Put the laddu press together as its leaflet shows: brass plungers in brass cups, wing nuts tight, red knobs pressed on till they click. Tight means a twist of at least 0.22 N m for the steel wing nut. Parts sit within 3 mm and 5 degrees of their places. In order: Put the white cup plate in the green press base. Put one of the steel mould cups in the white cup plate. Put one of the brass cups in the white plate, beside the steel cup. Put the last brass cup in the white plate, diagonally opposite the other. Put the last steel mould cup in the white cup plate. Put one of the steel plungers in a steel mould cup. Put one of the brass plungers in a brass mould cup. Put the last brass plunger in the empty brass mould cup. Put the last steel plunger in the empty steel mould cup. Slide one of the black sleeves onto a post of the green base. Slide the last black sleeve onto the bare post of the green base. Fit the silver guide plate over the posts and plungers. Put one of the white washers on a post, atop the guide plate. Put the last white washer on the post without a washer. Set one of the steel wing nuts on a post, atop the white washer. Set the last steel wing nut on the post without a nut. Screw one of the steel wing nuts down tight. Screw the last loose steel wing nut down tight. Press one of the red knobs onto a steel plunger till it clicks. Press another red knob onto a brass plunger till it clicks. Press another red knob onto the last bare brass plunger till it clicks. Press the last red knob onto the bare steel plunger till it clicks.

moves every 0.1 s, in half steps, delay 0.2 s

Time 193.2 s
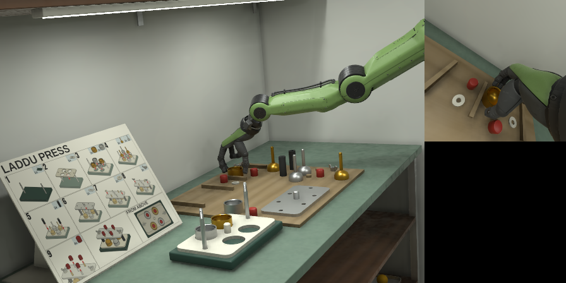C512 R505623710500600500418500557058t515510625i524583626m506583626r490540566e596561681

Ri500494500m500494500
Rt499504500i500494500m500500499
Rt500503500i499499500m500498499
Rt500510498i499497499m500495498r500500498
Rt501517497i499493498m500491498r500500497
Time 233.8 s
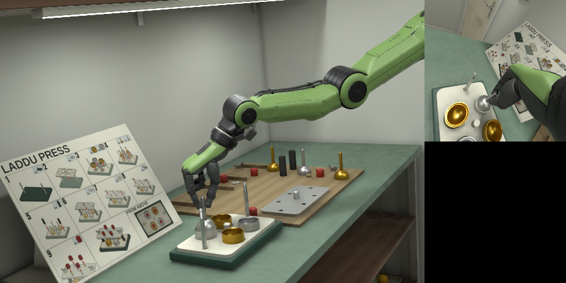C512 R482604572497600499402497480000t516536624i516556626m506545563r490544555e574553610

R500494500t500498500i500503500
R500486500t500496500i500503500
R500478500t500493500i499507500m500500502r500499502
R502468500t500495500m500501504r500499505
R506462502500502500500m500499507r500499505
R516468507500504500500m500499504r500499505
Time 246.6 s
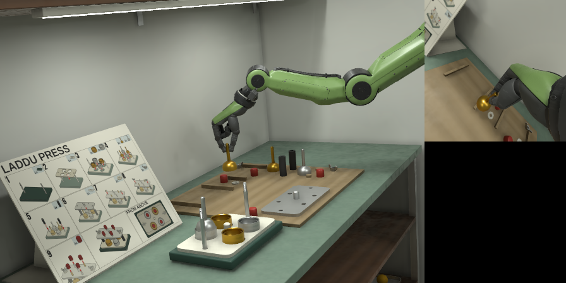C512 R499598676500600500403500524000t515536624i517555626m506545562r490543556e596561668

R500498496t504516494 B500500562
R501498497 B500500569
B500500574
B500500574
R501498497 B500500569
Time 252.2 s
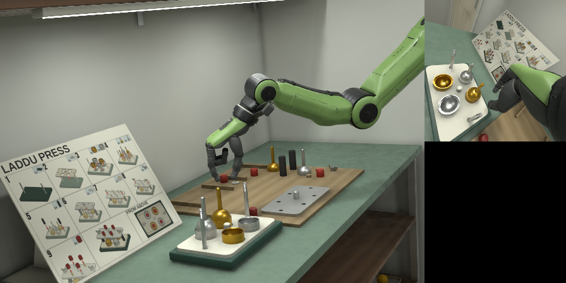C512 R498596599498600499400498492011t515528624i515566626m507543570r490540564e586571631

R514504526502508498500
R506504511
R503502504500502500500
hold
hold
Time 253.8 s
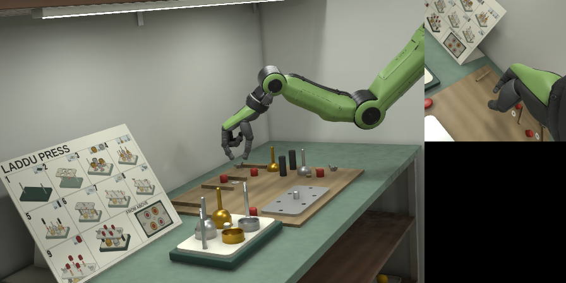C512 R507597652499600500404499527011t515528624i515565625m507544574r490540566e598576661

B500500426
R501498497 B500500432
B500500439
B500500450
B500500461
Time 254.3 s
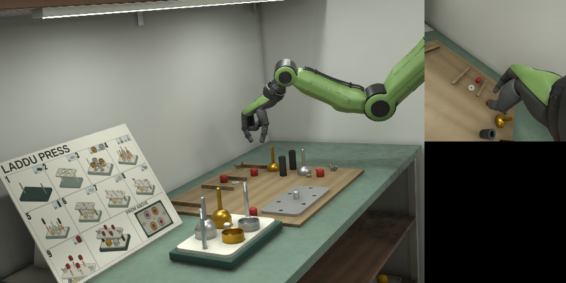C512 R525597700499600500415499553011t515528624i515565625m507544574r490540566e614576684

R499500499 B500500475
B500500488
R497500497
hold
hold
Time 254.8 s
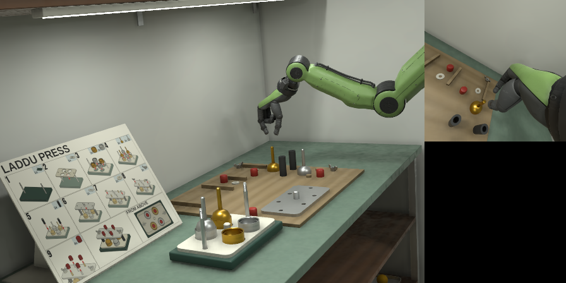C512 R536597720499600500422499563011t515528624i515565625m507544574r490540566e624576692

hold
R500496500
R500492500
R499496499
R500506497500498497500
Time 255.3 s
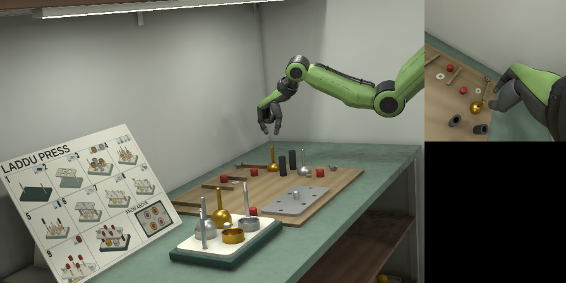C512 R536597719499600500422499563011t515528624i515565625m507544574r490540566e623576692

R500514497
R501512499500500500500
R501508499
hold
hold
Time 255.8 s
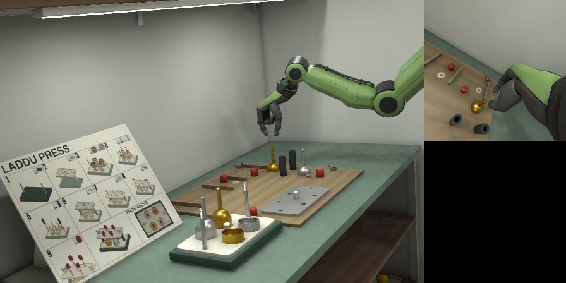C512 R536598719500600500422500562011t515528624i515565625m507544574r490540566e623576692

R500500500
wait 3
R500506500
R500516500
R499532501
R499546501500498500500
R499554501500496500500
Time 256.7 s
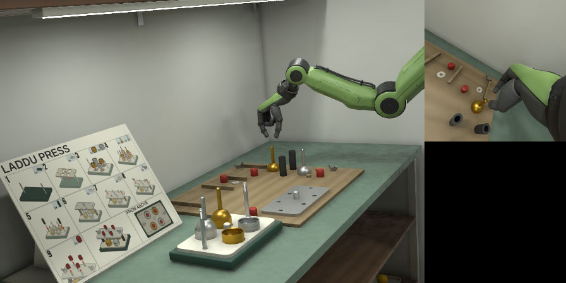C512 R536600719500600500422500562011t515528624i515565625m507544574r490540566e624577692

R500550500
R499536499500498500500
R500524497
hold
R501504499
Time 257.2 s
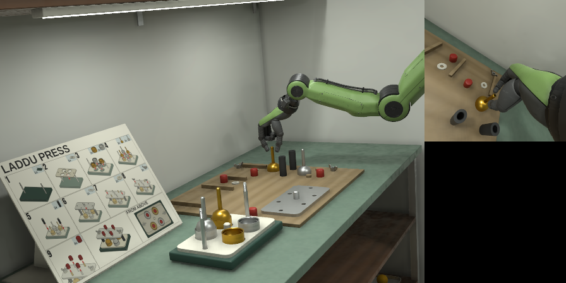C512 R536612719500600500420500561011t515528624i515565625m507544574r490540566e626579690

R500500500
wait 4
R501500501
hold
hold
hold
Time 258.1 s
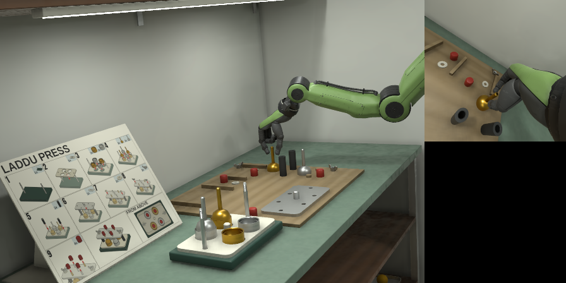C512 R536613719500600500420500560011t515528624i515565625m507544574r490540566e627580690

Rt500505500i501496500
hold
Rt500505500i500496500
Rt500505500i500496500
Rt500505500i500496500
Rt499500500i501496501
Ri501496500
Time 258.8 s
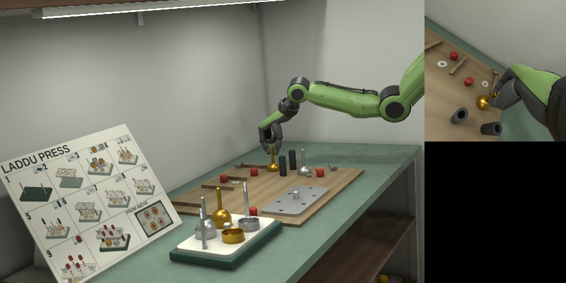C512 R536613719500600500420500560003t515534625i516560625m507544574r490540566e627580690

Rt500503499i500499499
Rt501508498i501495498m500500499r500500499
Rt501510498i501494498m500500497r500500497
Rt501508498i501493498
Rm500500497r500500497
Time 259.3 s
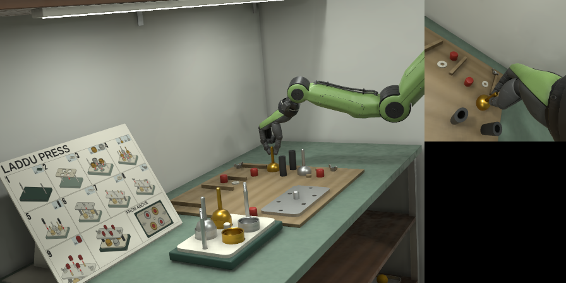C512 R536613719500600500420500560000t515535625i516557625m507544574r490540566e627580690

Ri501492497m500500497r500500497
Rm500500497
Rt501508497m500500497r500500497
Rt500504499i500496499m500500499r500500499
Rt500501500i500501500m500500502r500500501
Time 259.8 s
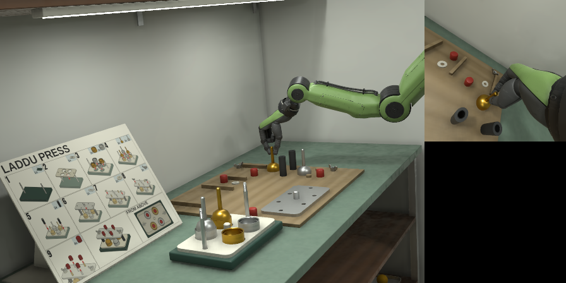C512 R536613719500600500420500560000t515537625i516556625m507544569r490540561e627580690

Rt500499500i500502500m500500502r500500502
Rt500498500i500503500
Rt501496500i500504500
Rt501495500i500504500m500500501r500500502
Ri499503500m500500502r500500503
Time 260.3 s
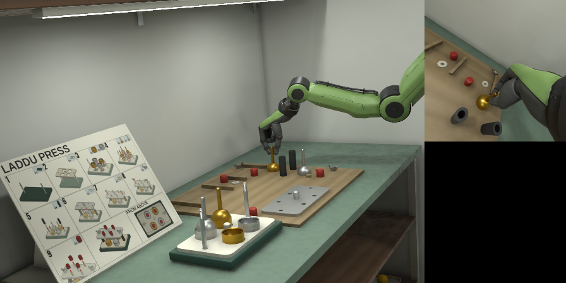C512 R536613719500600500420500560001t514535625i516559625m507544570r490540561e627580690

Rr500500503
Rm499500502r500500503
R501500501
R500500500m500500502
R499500499
R497500497500498500500m500499501
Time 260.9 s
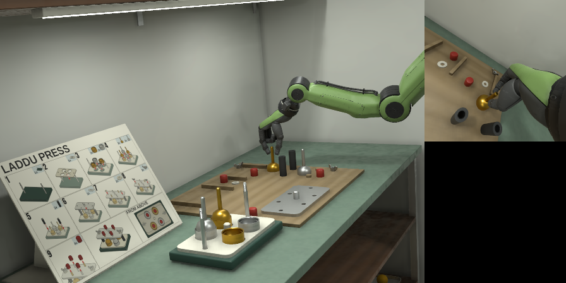C512 R536613719500600500420500560008t515530625i515563625m506544573r490540566e627580690

hold
R499500499
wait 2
Rt500506500i501496500
hold
Rt500506500i501496500
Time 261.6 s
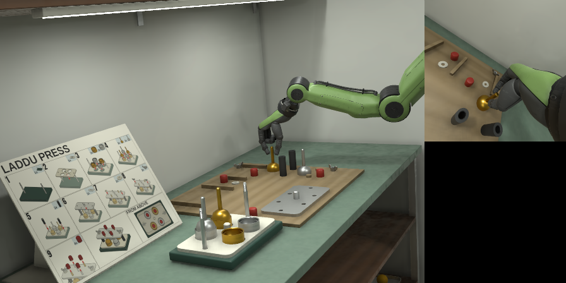C512 R536613719500600500420500560007t515530625i515563625m506543574r490540566e626580690

Rt500501499i500496500
Ri500496500
Rt500502499i500498500
Rt500508498i500495498
Rt501514496i502490496m500500497r500500497
Rt502517494i503486494
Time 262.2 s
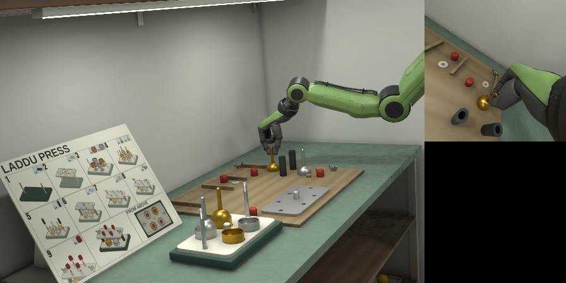C512 R536613719500600500420500560000t515535624i516557626m506543574r490540566e626580690

Rt502516495m500500497r500500497
Rm500500497r500500497
Rm500500497
Rt501510497i500490497m500500497r500500497
Rt501506498i500494498m500500497r500501497
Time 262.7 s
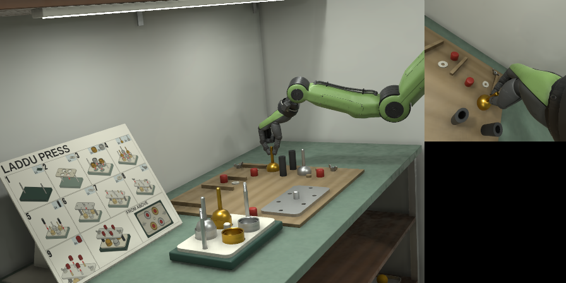C512 R536613719500600500420500560000t515538624i517557625m506543569r490540561e626580690

Ri500494498m500500497
R499494499t501506498
R499488499m500501498r500501499
R499472499500502500500
R500454500t501508498i501493497r500501499
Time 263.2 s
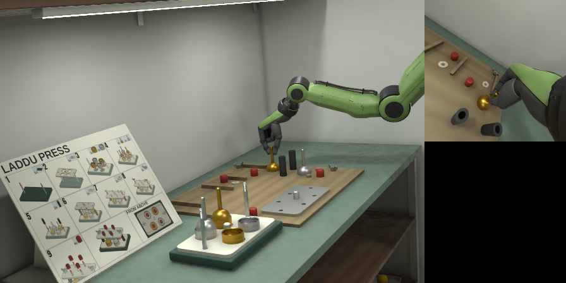C512 R536613719500600500420500560000t515537624i516558625m506544565r490541558e626580690

R499432499500502500500i501492497m500500499
R499414499500504500500t501510497i501490497r500501499
R496404499t501512496i502489496
R493402496500500500500t501513495i502487495
R486414491500496500500t502514495i503486494m500501499
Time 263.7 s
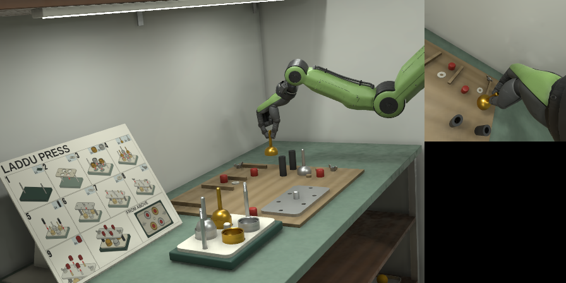C512 R535597719500600500421500562000t515537624i516557625m506544564r490543556e623576691

R478434486500492500500t502515495i503485494
R473460484500490500500
R478482486500492500500
R486494491500494500500
hold
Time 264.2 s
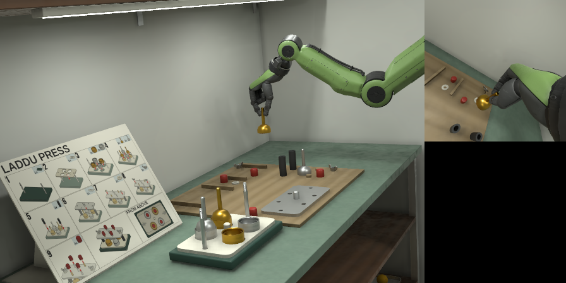C512 R530580716500600500418500558000t515537624i517557625m506545563r490543556e615568691

hold
hold
B500500502
B500500510
B500500523
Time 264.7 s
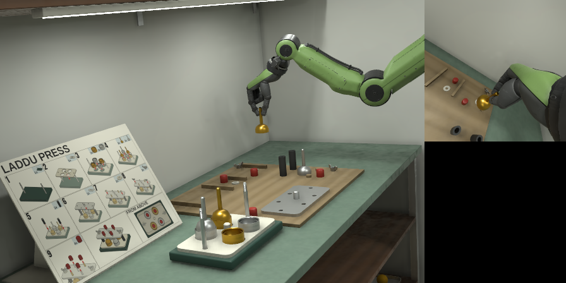C512 R529580716500600500417500556000t515537624i517557625m506545563r490543556e613567690

R499500496 B500500536
B500500547
R499498496 B500500557
B500500565
B500500571
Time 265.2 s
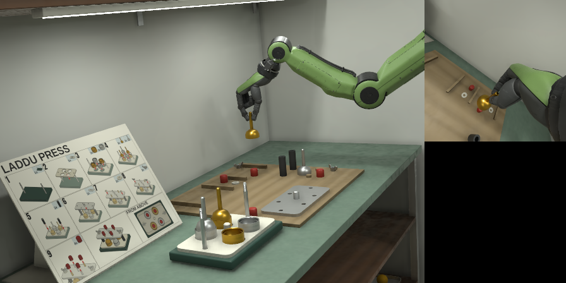C512 R518581696500600500411500546000t515537624i517557625m506545563r490543556e606567683

R501498497 B500500576
B500500579
B500500580
B500500579
B500500577
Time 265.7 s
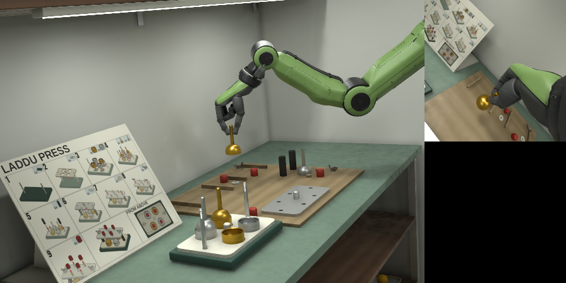C512 R502580648500600500402500521000t515537624i517557625m506545563r490543556e591567659

B500500572
B500500565
B500500557
B500500547
R500498502 B500500536
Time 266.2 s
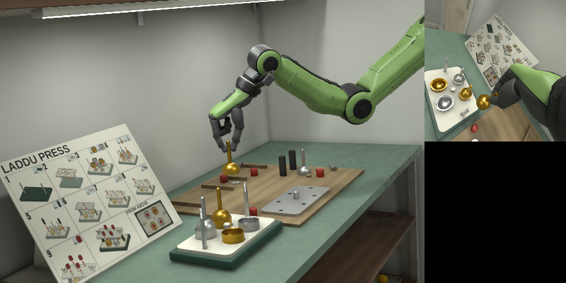C512 R500580602500600500400500496000t515537624i517557625m506545563r490543556e583567632

B500500524
R500498502 B500500512
R500498504t503515495
hold
hold
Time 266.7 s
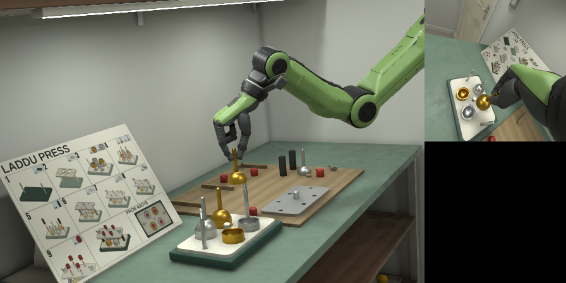C512 R503580580500600500401500485000t515537624i517557625m506545563r490543556e581567619

hold
hold
R500498494500498500500
R496500484500494500500
R491500468500490500500
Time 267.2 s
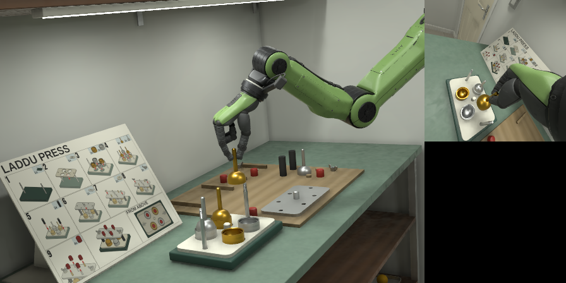C512 R503580581500600500401500485000t516537624i517557625m506545563r490543556e581567620

R489502450500486500500
R486510436500482500500
R484522430500480502500
R487544444500484502500
R493562462500490500500
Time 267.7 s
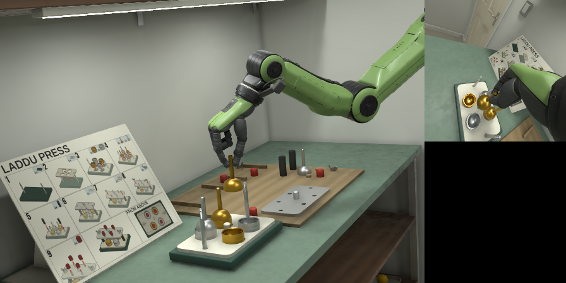C512 R500582569500600500404501473000t516537624i517557625m506545563r490543556e581563613

R498564482
R500556492498498502500
R500540498
R500524500
R500508500500500500500
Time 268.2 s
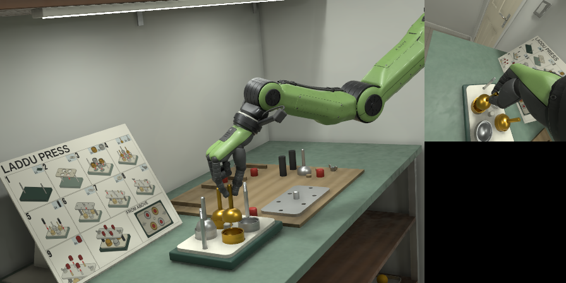C512 R498597562500600500406500466000t516537624i517557625m506545563r490543556e582562609

hold
hold
hold
hold
hold
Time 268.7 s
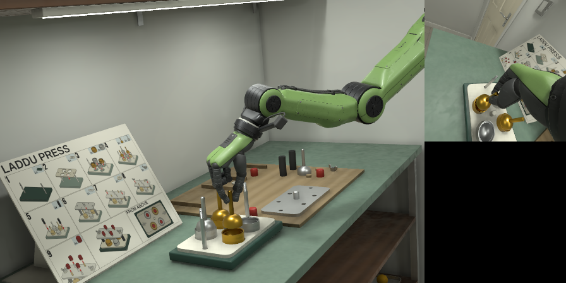C512 R498599562500600500406500466000t516537624i517557625m506545563r490543556e583563609

hold
R502498498
hold
hold
hold
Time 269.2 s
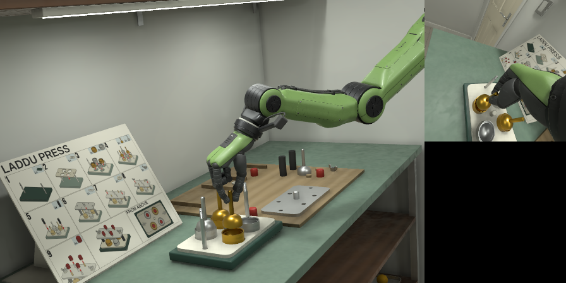C512 R498599562500600500406500466000t516537624i517557625m506545563r490543556e583563609

R500502500
R500506500502498500500
R498508500
R498508500502500498500
R498508500
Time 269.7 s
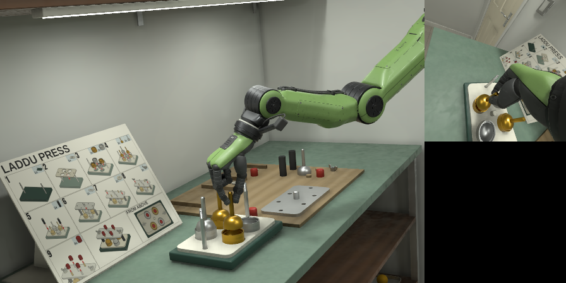C512 R498600562500600501406500465000t516537624i517557625m506545563r490543556e583563609

R500510500
R502510500
R502510500
R500510500
R500510500
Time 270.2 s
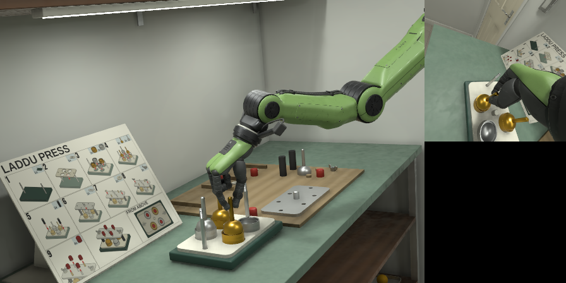C512 R498603562501600501406502465000t516537624i517557625m506545563r490543556e582562608

R502506500
R502504500500498500500
hold
hold
R500500500500500500500t502511496i501489496
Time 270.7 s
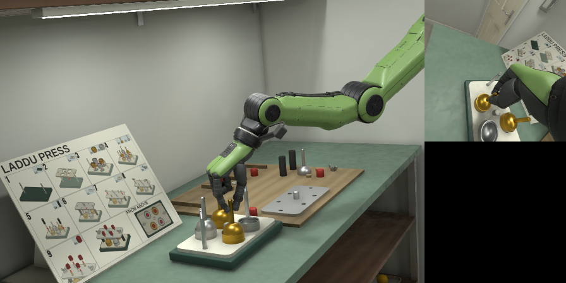C512 R498605562501600501406501465000t516538624i517557625m506545563r490543556e582562609

R500496500t500504499i500496499
R500494500t500499500i500501500
R500490500t500498500i500502500
R500482500t500497500i500503500
R500474502t500496500i500504500
R502466504500502500500t500494500i499505500m500498504r500498504
R506460512500504500500t499495500m500499506r500497506
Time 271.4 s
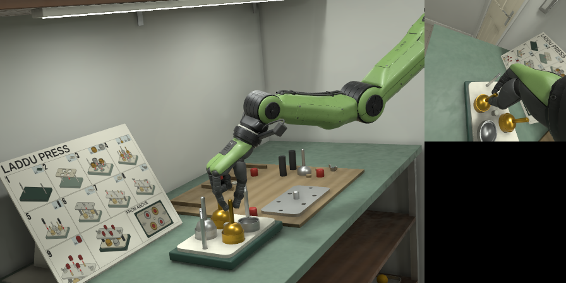C512 R498603562501600501406501465002t516535625i517560625m506545563r490543556e582562609

R519466534500510500500i498502500m500500506r500498507
R533476559500516500500i499501500m500498504r500499505
R548486587500524500500m500498504r500500503
R559490607500532500500m500499504r500500502
R565496616500538500500m500501503
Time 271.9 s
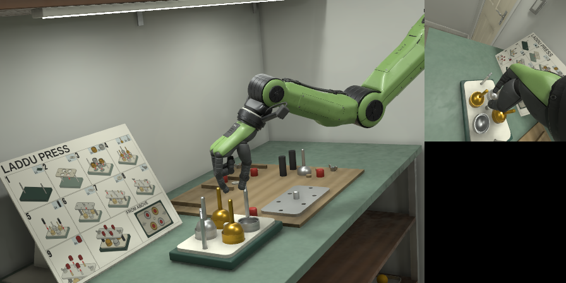C512 R500595567500600501405501470010t515529625i516565625m506544569r490540563e584567613

R567498620500542498500
R567502622500546498500m500501501
R567502622500550498500
R563504616500554498500
R557506607500554498500
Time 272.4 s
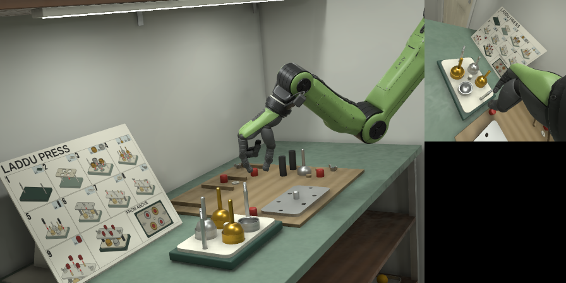C512 R518593599500600500400500505010t515529625i515565625m507543574r490540566e592581638

R546510585502546498500
R534512563502536500500
R521514541502524500500
R511516524500514498500
R504510510500506498500
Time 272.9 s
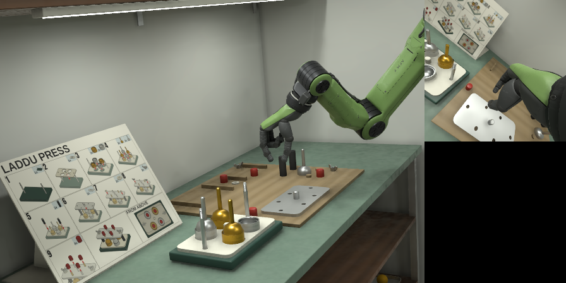C512 R531595623499600500411500546010t515529625i515565625m507543574r490540566e598583659

hold
hold
R500500500500500500500
B500500493
B500500479
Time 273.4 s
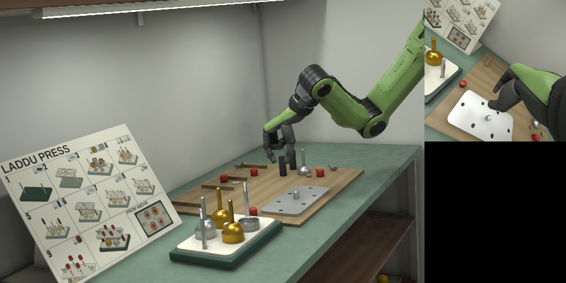C512 R533597626500600500414500551010t515529625i515565625m507543574r490540566e599583661

R500500502 B500500463
B500500449
R500500504500500500500 B500500438
B500500431
B500500427
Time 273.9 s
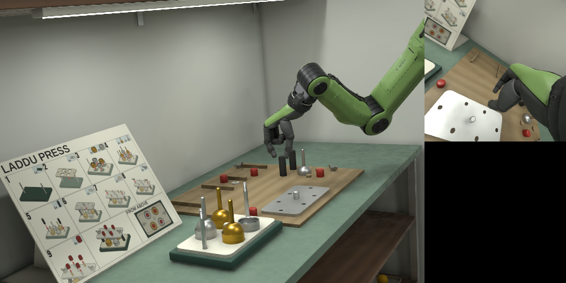C512 R535597644500600500421500561010t515529625i515565625m507543574r490540566e604583669

R502500500 B500500426
B500500428
B500500434
B500500444
B500500455
